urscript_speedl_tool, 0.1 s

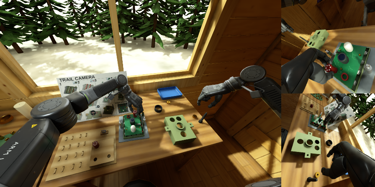R 357 393 367, -1 100 0, -96 -1 29, 23, tips 15 20 125, 15 73 126, 6 44 74, -10 40 66, -21 39 59. L -32 494 395, 0 100 0, -90 0 44, 19, tips 15 -29 124, 24 -62 125, 5 -62 125, -10 -43 56, -22 -42 50. Base. Camera 566, 0 65 76, 100 -1 0

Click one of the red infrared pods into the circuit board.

speedl(in_tool([0.000, 0.000, 0.000, 0.00, 0.00, 0.00]), a=5) # right
rq_move(193) # right
set_thumb([0.000, 0.000, 0.000]) # right
set_index([0.000, 0.000, 0.000]) # right
set_middle([0.000, 0.000, 0.000]) # right
set_ring([0.000, 0.000, 0.000]) # right
set_little([0.000, 0.000, 0.000]) # right
speedl(in_tool([0.005, -0.006, 0.024, 0.00, 0.00, 0.00]), a=5) # left
rq_move(245) # left
set_thumb([0.000, 0.000, 0.000]) # left
set_index([0.000, 0.000, 0.000]) # left
set_middle([0.000, 0.000, 0.000]) # left
set_ring([0.000, 0.000, 0.000]) # left
set_little([0.000, 0.000, 0.000]) # left
set_base([0.000, 0.000, 0.00])
